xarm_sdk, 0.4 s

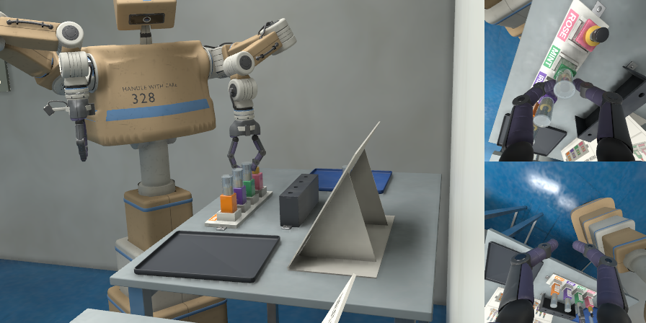R 269 -327 1070, 0 0 -100, -92 40 0, 23, tips 0 -20 146, 0 20 146. L 362 132 969, 0 0 -100, 35 94 0, 24, tips 0 20 144, 0 -21 145. Base. Camera 1752 -806 1357, -81 54 -21, 56 83 -5
right.set_servo_cartesian([269.3, -326.5, 1070.3, 179.8, 0.1, -113.7])
right.set_gripper_position(155)
right.move_thumb(0.0, -19.9, 146.4)
right.move_index(0.0, 19.7, 146.2)
left.set_servo_cartesian([361.9, 132.4, 969.0, 179.9, 0.2, 159.8])
left.set_gripper_position(161)
left.move_thumb(0.0, 19.7, 144.0)
left.move_index(0.0, -20.8, 145.1)
base.move(0.0, 0.0, 0.0)

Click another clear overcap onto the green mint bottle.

right.set_servo_cartesian([268.7, -326.6, 1070.9, 179.9, 0.1, -113.7])
right.set_gripper_position(154)
left.set_servo_cartesian([361.6, 132.8, 979.6, 179.8, 0.1, 159.8])
left.set_gripper_position(59)
left.move_thumb(0.0, -13.7, 125.4)
left.move_index(0.0, 28.2, 113.6)
